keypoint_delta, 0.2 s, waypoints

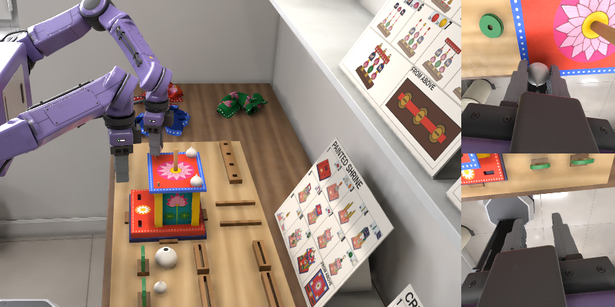R -209 713 1140, 0 100 0, 24 0 -97, 39. L -161 811 1432, 0 100 0, -11 0 -99, 30. Base. Camera 1012, 3 50 87, 100 -6 0

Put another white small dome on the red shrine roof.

R500500500500501499500500499 L500508500504501530498501473 B500500500
